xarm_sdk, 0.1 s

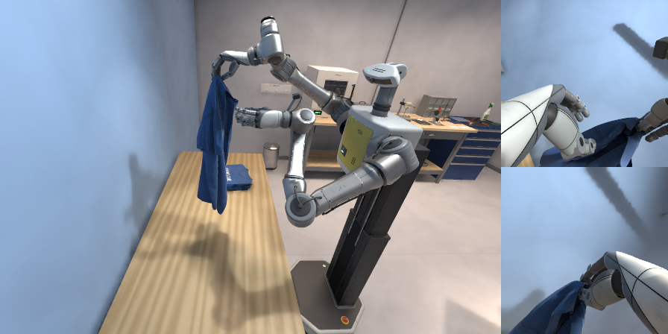R 728 -41 805, 48 -17 -86, 81 -28 51, 0, tips 19 52 131, 26 67 136, 6 63 134, -11 60 132. L 628 48 716, 79 -61 0, -61 -79 0, 42, tips 14 -22 134, 25 -80 136, 6 -80 135, -11 -80 131. Base. Camera 665 903 963, -8 -86 -50, -100 5 7
right.set_servo_cartesian([727.6, -41.3, 805.1, 149.4, 0.0, 70.7])
right.set_gripper_position(0)
right.move_thumb(19.0, 52.0, 131.5)
right.move_index(25.9, 67.5, 135.8)
right.move_middle(6.0, 63.1, 134.1)
right.move_ring(-11.0, 60.4, 131.7)
left.set_servo_cartesian([628.3, 48.3, 716.0, 0.4, -89.9, 142.1])
left.set_gripper_position(342)
left.move_thumb(13.9, -21.8, 134.1)
left.move_index(24.6, -79.6, 135.8)
left.move_middle(6.4, -80.0, 135.1)
left.move_ring(-11.2, -80.2, 131.4)
base.move(0.0, 0.0, 0.0)

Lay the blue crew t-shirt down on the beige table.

right.set_servo_cartesian([729.4, -41.1, 804.3, 149.4, 0.0, 70.7])
right.move_thumb(21.0, 74.0, 119.4)
right.move_index(22.3, 47.9, 128.4)
right.move_middle(6.0, 56.5, 130.9)
right.move_ring(-11.1, 60.4, 131.7)
left.set_servo_cartesian([628.1, 49.0, 716.0, -134.7, -89.9, -82.9])
left.set_gripper_position(340)
left.move_thumb(13.6, -22.1, 134.1)
left.move_ring(-11.2, -80.2, 131.3)
base.move(0.1, -0.1, 0.0)
